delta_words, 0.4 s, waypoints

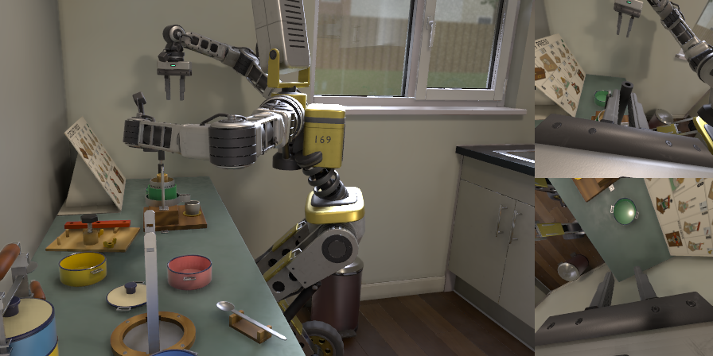R -320 122 1594, 0 100 0, -100 0 2, 36. L -283 193 1199, 0 17 99, 100 0 0, 16. Base. Camera 465, 1 25 97, 100 -3 0

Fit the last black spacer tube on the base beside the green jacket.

R right 0 L right 2 down 88 away 2 tipaway 0 close 7 B500500500
